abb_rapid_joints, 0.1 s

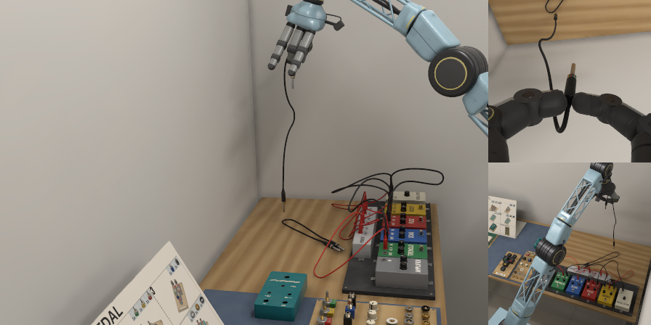R joints 15 39 2 21 5 104 -102, 844 -166 509, 30 4 -95, -2 100 4, 4, tips 0 -15 159, 30 107 171, 0 13 161, -30 103 173. Torso joints 320. Base. Camera 241 1500 722, 41 -87 -27, -91 -41 -5
MoveAbsJ [14.9,38.8,2.5,20.8,4.9,103.6,-102.0], vmax, fine, tool0;
g_MoveTo 4.2;
Set_thumb [0.0,-15.0,158.9];
Set_index [30.3,106.7,171.2];
Set_middle [0.0,12.5,160.6];
Set_ring [-30.3,102.9,173.5];
Set_torso [320.1];
Set_base [0.0,0.0,0.0];

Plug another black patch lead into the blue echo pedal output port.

g_MoveTo 0.0;
Set_thumb [0.0,-1.3,150.3];
Set_index [30.3,108.6,170.3];
Set_middle [0.0,-8.6,147.2];
Set_ring [-30.3,107.7,170.1];
